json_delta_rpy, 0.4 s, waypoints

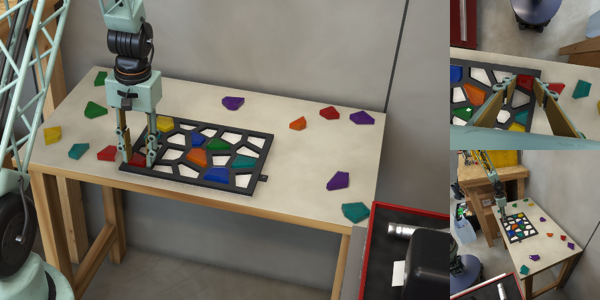R 653 -13 891, 0 0 -100, 0 100 0, 51. Camera -609 -572 1935, 77 20 -60, 27 -96 2

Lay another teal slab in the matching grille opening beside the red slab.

{"arm": {"position": {"x": -0.4, "y": 2.6, "z": 19.7}}}
